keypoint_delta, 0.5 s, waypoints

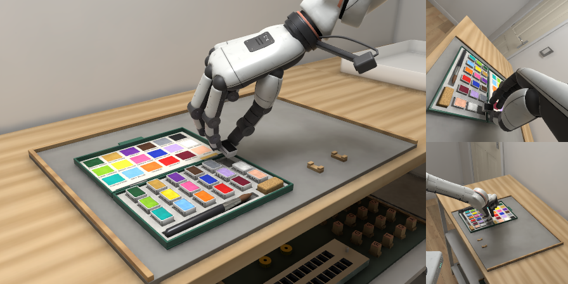R 17 276 647, -25 94 23, -93 -17 -31, 13, tips 22 48 177, 34 84 179, 9 82 177, -14 60 84, -31 58 76. Base. Camera 339, 0 41 91, 100 1 0

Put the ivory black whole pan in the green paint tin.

R498502506492502483516506491t502505499i499495498m500501500r500499500l500500501 B500500500
